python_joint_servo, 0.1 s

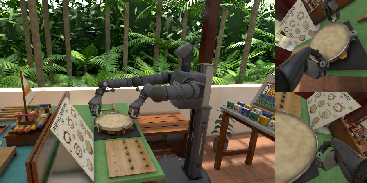R joints 83 0 -73 33 90 -60 -30, 717 36 70, 0 0 -100, 55 84 0, 33, tips 15 23 124, 24 70 126, 7 71 126, -10 40 66, -22 39 59. L joints 94 29 -100 126 58 -103 124, 450 97 70, 0 0 -100, -88 -47 0, 33, tips 15 -22 125, 24 -71 125, 6 -71 125, -10 -41 66, -21 -39 59. Torso joints 602. Base. Camera 652 1300 581, -17 -95 -26, -99 17 4
right.servo_j([1.441, -0.001, -1.281, 0.573, 1.565, -1.041, -0.519])
right.gripper.move(0.033)
right.move_thumb(0.015, 0.023, 0.124)
right.move_index(0.024, 0.070, 0.126)
right.move_middle(0.007, 0.071, 0.126)
right.move_ring(-0.010, 0.040, 0.066)
right.move_little(-0.022, 0.039, 0.059)
left.servo_j([1.642, 0.506, -1.747, 2.202, 1.005, -1.793, 2.159])
left.gripper.move(0.033)
left.move_thumb(0.015, -0.022, 0.125)
left.move_index(0.024, -0.071, 0.125)
left.move_middle(0.006, -0.071, 0.125)
left.move_ring(-0.010, -0.041, 0.066)
left.move_little(-0.021, -0.039, 0.059)
torso.move(0.602)
base.move(0.000, 0.000, 0.000)

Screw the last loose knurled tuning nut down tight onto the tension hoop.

right.servo_j([1.440, 0.006, -1.294, 0.602, 1.543, -1.027, -0.459])
right.gripper.move(0.020)
right.move_thumb(0.015, 0.029, 0.124)
right.move_index(0.023, 0.065, 0.125)
right.move_middle(0.006, 0.066, 0.125)
right.move_ring(-0.010, 0.040, 0.065)
right.move_little(-0.021, 0.039, 0.059)
left.servo_j([1.644, 0.518, -1.751, 2.210, 0.994, -1.774, 2.131])
left.gripper.move(0.011)
left.move_thumb(0.015, -0.034, 0.125)
left.move_index(0.024, -0.060, 0.125)
left.move_middle(0.006, -0.059, 0.125)
left.move_ring(-0.010, -0.040, 0.065)
left.move_little(-0.021, -0.040, 0.059)
